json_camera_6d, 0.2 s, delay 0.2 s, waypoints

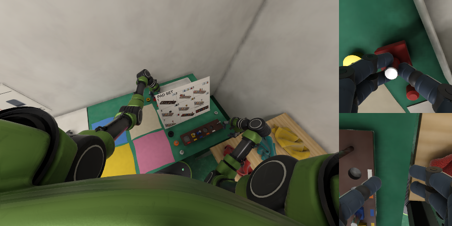R 398 124 774, 0 47 88, 54 74 -40, 34, tips 0 -26 145, 12 25 146, -12 25 146. L -125 -147 994, -5 45 89, 99 17 -2, 4, tips 0 11 144, 12 -11 147, -12 -10 146. Base. Head 8 62. Camera 1659, 0 -47 -88
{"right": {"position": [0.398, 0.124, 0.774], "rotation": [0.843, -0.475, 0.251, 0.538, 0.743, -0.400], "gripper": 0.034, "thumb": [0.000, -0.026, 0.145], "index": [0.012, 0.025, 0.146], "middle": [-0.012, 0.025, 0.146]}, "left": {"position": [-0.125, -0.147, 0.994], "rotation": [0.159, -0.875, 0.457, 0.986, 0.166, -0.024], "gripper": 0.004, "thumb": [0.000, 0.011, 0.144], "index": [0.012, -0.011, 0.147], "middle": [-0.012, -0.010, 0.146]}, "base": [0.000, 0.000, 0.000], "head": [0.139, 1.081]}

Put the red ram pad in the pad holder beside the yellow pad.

{"right": {"position": [0.398, 0.124, 0.774], "rotation": [0.839, -0.483, 0.251, 0.544, 0.738, -0.400], "gripper": 0.034, "thumb": [0.000, -0.026, 0.145], "index": [0.012, 0.026, 0.147], "middle": [-0.012, 0.025, 0.146]}, "left": {"position": [-0.164, -0.140, 0.952], "rotation": [0.159, -0.875, 0.457, 0.986, 0.167, -0.024], "gripper": 0.000, "thumb": [0.000, -0.004, 0.137], "index": [0.012, 0.001, 0.141], "middle": [-0.012, 0.002, 0.141]}, "base": [0.001, 0.000, -0.001], "head": [0.135, 1.074]}
